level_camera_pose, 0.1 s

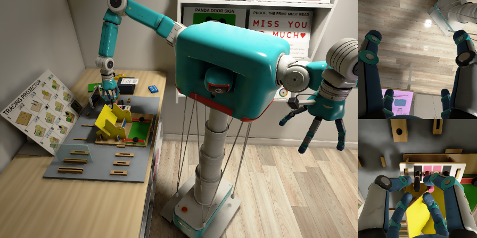R -366 715 1044, -1 100 -3, 66 -2 -75, 29, tips 0 -21 123, 21 0 123, 0 21 124, -22 0 124. L 361 398 433, 0 100 0, -78 0 62, 126, tips 0 73 123, 73 0 123, 0 -73 123, -73 0 123. Base. Camera 862, 1 63 77, 100 -2 0
R409679511499600497566498425029t500500500i500500500m500500500r500500500 L590600358500600500422500562126t500500500i500500500m500500500r500500500 B500500500

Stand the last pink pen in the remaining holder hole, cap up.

R409674511500600497566498425030t500499500i501500500m500501500r499500500
